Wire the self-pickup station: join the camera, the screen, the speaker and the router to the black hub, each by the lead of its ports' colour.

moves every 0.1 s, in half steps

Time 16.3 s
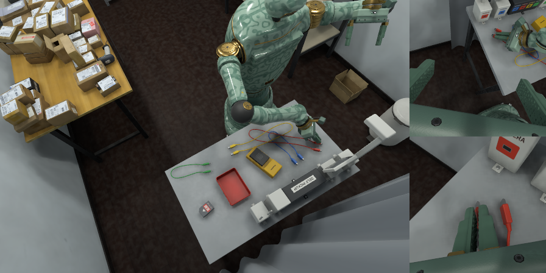C563 R612769367563570467474479406005e514699373 L641687437494575435400497506110e688695504

R496504491539500491500
R494504491539500491500e475498498
R494506491539500491500e483492498
R495508487533500492500e492490500
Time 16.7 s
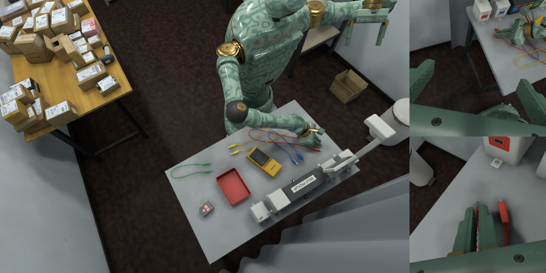C563 R611770365569571487473507404006e509699372 L641687437494575435400497506110e688695504

R495510489508500498500e498500500
R496510493479500505500e502512500
R497508497465500510500
R499502496465500510500
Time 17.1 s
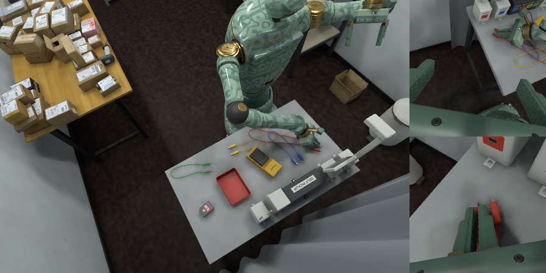C563 R611771363566571476474492404005e509700372 L641687437494575435400497506110e688695504

R500502498479500505500
hold
hold
hold
